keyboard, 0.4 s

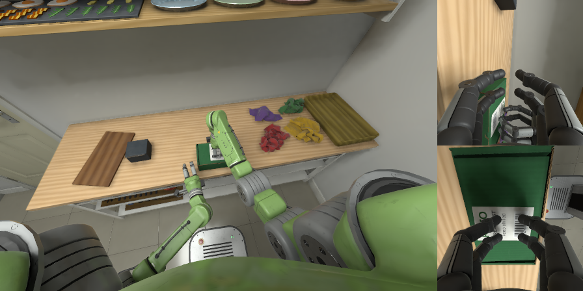R -8 702 440, 0 100 1, 15 1 -99, 27, tips 18 -22 146, 18 21 147, -18 21 147, -18 -22 147. L -150 674 327, -33 23 91, -8 -97 22, 16, tips 18 16 147, 18 -16 147, -18 -17 147, -18 16 147. Base. Camera 1659, 0 83 56, 100 0 0

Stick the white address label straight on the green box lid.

R> d1 f15 s5 L> r1 s1
